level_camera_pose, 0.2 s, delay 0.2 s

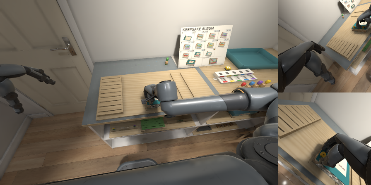R 57 498 339, 0 100 -1, -29 1 96, 28, tips 17 24 123, 26 69 124, 6 69 125, -13 40 66. L -336 266 204, 0 100 0, -21 0 -98, 96, tips 17 13 122, 29 -106 123, 6 -107 125, -18 -107 121. Base. Head -8 52. Camera 573, 0 79 62, 100 0 0
R514624335500600499471501596028t500500500i500500500m500500500r500500500 L416566301500600500479500402096t500500500i500500500m500500500r500500500 B500500500 E500500

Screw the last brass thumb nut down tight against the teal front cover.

R514624335499600499413499550028i500499500
